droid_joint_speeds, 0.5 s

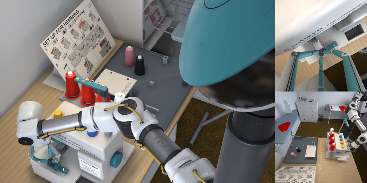R joints 79 35 -100 63 83 -75 -88, 694 -359 897, 0 -11 -99, -47 88 -10, 19, tips 0 -16 199, 14 8 199, -14 8 199. Torso joints 477. Base. Camera -52 288 2243, 34 -60 -72, -87 -49 0

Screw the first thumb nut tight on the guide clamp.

[0.03, 0.00, -0.05, 0.00, 0.04, 0.02, -1.97, 0.95, 0.000, 0.008, -0.002, -0.007, -0.004, 0.000, 0.009, -0.005, -0.002, -0.005, 0.000, 0.000, 0.000]
